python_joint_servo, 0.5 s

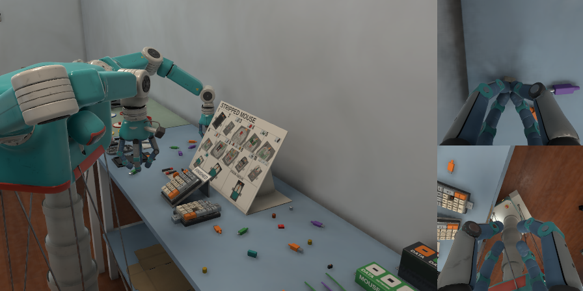R joints 105 66 -83 129 -71 81 69, 335 -185 262, 1 -1 -100, -97 -24 -1, 29, tips 0 -21 123, 22 0 123, 0 21 123, -21 0 123. L joints 55 87 -87 73 -72 57 -99, 395 637 28, 1 0 -100, -2 -100 0, 5, tips 0 9 124, 9 0 123, 0 -9 124, -9 0 123. Torso joints 437. Base. Camera 660 -1132 702, -11 92 -37, 99 12 1
right.servo_j([1.829, 1.149, -1.452, 2.252, -1.234, 1.408, 1.198])
right.gripper.move(0.029)
right.move_thumb(0.000, -0.021, 0.123)
right.move_index(0.022, 0.000, 0.123)
right.move_middle(0.000, 0.021, 0.123)
right.move_ring(-0.021, 0.000, 0.123)
left.servo_j([0.955, 1.525, -1.512, 1.266, -1.263, 0.990, -1.725])
left.gripper.move(0.005)
left.move_thumb(0.000, 0.009, 0.124)
left.move_index(0.009, 0.000, 0.123)
left.move_middle(0.000, -0.009, 0.124)
left.move_ring(-0.009, 0.000, 0.123)
torso.move(0.437)
base.move(0.000, 0.000, 0.000)

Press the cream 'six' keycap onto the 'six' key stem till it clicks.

right.move_index(0.021, 0.000, 0.123)
right.move_middle(0.000, 0.022, 0.123)
left.servo_j([0.981, 1.576, -1.468, 1.306, -1.275, 1.062, -2.002])
left.gripper.move(0.029)
left.move_thumb(0.000, 0.021, 0.123)
left.move_index(0.022, 0.000, 0.123)
left.move_middle(0.000, -0.021, 0.123)
left.move_ring(-0.021, 0.000, 0.123)
